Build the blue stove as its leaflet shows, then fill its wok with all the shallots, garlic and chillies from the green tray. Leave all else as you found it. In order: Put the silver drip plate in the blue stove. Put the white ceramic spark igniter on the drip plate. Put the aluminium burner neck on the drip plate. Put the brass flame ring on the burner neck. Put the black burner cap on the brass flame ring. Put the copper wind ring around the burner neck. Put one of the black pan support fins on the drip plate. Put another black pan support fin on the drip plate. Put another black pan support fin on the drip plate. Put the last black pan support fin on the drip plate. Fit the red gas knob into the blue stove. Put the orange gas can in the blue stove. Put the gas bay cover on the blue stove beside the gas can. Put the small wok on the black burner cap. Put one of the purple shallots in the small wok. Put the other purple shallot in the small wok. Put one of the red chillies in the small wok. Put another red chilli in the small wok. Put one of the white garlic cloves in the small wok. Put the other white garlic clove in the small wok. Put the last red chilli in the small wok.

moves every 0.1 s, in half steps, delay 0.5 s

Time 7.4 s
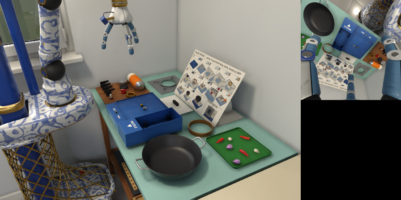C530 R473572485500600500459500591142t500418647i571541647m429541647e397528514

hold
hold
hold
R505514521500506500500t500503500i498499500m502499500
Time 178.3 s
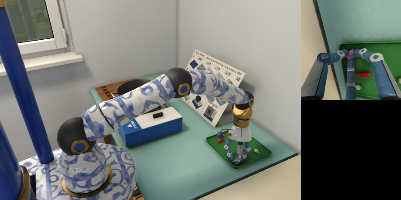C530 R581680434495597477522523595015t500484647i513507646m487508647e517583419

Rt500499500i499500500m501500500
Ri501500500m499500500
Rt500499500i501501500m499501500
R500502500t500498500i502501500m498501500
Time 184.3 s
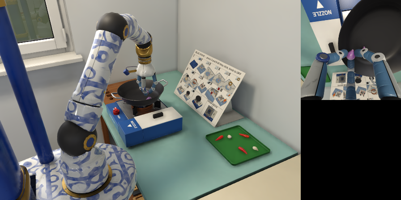C530 R488638511500600499523501597017t500484646i515509646m486508646e469545438

hold
hold
hold
hold
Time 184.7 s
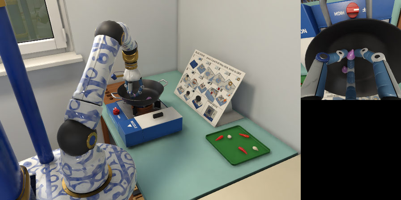C530 R473649522500600499523501597017t500483646i515508646m486508646e465553448

hold
Rt500503499i496498498m504497498
Rt500499500i499500500m501500500
Ri501500500m499500500
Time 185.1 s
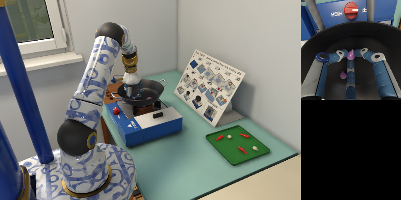C530 R472652522500600500523500597017t500483646i515508646m486508646e465554449

R500496500t500499500i501501500m499501500
R500482500t500498500i502501500m498501500
R500466500
R500452500
R500444500t500499500m498501500
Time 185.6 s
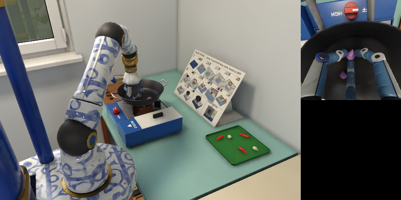C530 R473652522500600500523500597019t500482646i515509646m486508646e465554449

R500450500t500499500i501501500
R500466500m498501500
R502482501t500499500
hold
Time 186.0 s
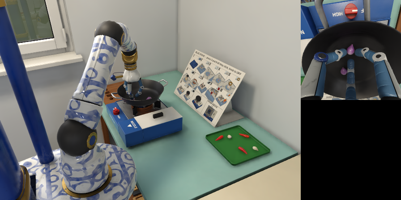C530 R473647522500600500523500597023t500480646i517510646m484509646e465552448

hold
hold
Rt500497501i503502501m497502501
Rt500483505i515509505m485509505
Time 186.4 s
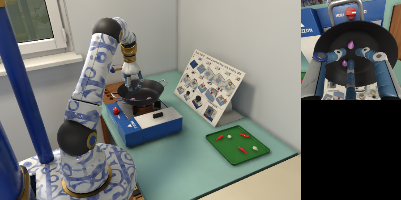C530 R473638522500600501523500597026t500479646i518510646m482510646e464549445

Rt500463505i534520505m466520505
Rt500452500i543524500m457525500
Rt500459495i538522495m463522495
Rt500476495i523513495
Rt500489497
hold
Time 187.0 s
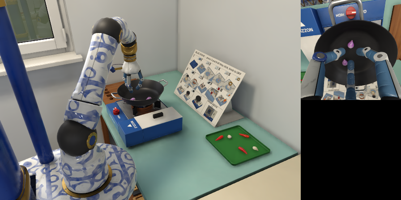C530 R473638522500600500523500597037t500473648i523513648m477513648e464549445

hold
R508480494t500508500i497498500m503498500
R524464485500504500500t500514500i492495500m508495500
R551470469500508500500t500512500i490495500m510494500
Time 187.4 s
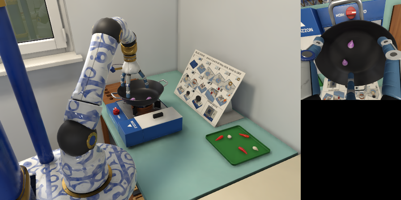C530 R473638522500600500523500597141t500422648i568539648m433539648e464549445

R576488452499512502500t500508499i491495499m509494499
R589498446499516502500t500505500i491495500m509494500
R591500445498516499500t500504500i491495500m510494500
R589500446498514499500t500505500i490494500m510494500
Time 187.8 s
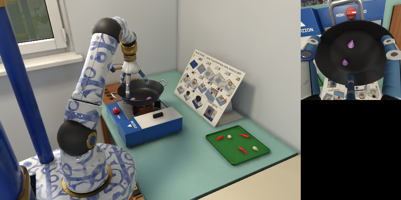C530 R473637522500600500523500597142t500420647i570540647m431540647e464549445

R589500444500514500500t500506500i491494500m510494500
R592500443500516500500t500507500i491494500m510494500
R591500445498516499500t500508500i490494500m510494499
R589500446498514499500t500508500i490495498m510494495
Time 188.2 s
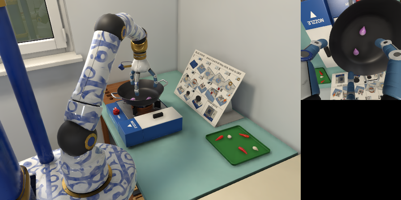C530 R487633513499600500531500595116t500434647i558534647m443533647e468545438

R589500446500514500500t500508500i490494494m511494491
R589498444500514500500t500508500i490494489m511494488
R589500444499516497500t500510497i489494488m510495491
R591502445499516497500t500512492i490495492m509495495
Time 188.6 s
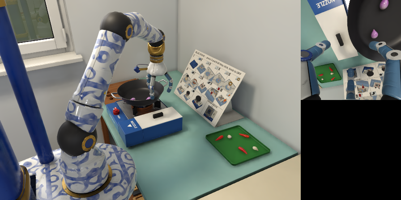C530 R506633501499600501541500591094t500441647i547527647m455526647e474543431

R589504446500514500500t500512489i491495496m507496498
R589508446500514500500t500512489i493496499m505497499
R589516446501516498500t500510493
R588524448499516497500t500507497
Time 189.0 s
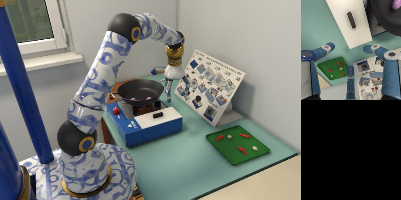C530 R525633490499600500550500587065t500451647i533519641m470517638e480544427

R586530447498516499500t500505500
R583538448500516500500t500502501
R581544450501516498500t500494501i497498498m503498498
R576552452501514498500t500502500i501500500m501500500
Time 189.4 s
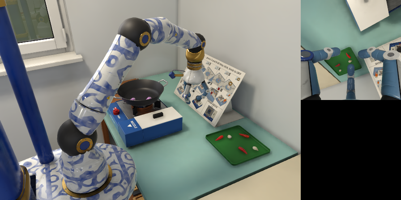C530 R543634478499600500559501581039t500467636i522513633m479512633e488547424

R573556455501514498500t500504499i501500500m500500501
R573562455501516498500m499501501
R573564455499516497500
R569564458499514497500
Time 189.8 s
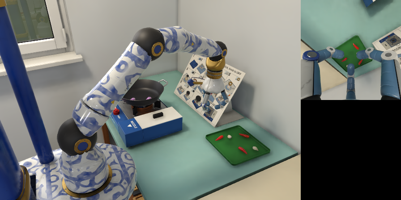C530 R561640467499600500568501573032t500475633i520511633m480512633e498555422

R567562460501514498500
R556552466501512498500
R540538476501508498500
R520520490
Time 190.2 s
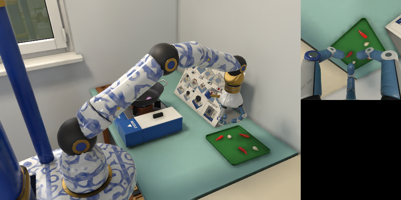C530 R577652457499600500576501565030t500477633i520511632m481511633e508566420

R506506496
hold
hold
hold
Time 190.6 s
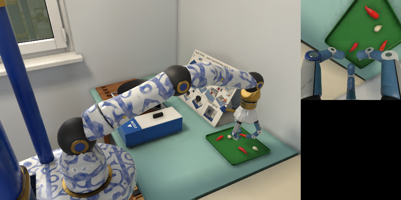C530 R590665448499600500582501557030t500477633i520511632m480512633e518583418

hold
R502498501
hold
R500498500
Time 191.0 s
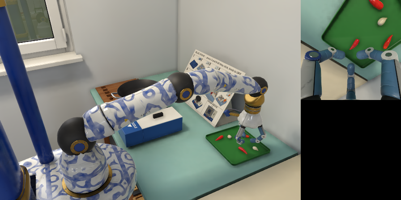C530 R593667446499600500583501556030t500477633i520511632m480512633e519587418

hold
hold
hold
R500518506
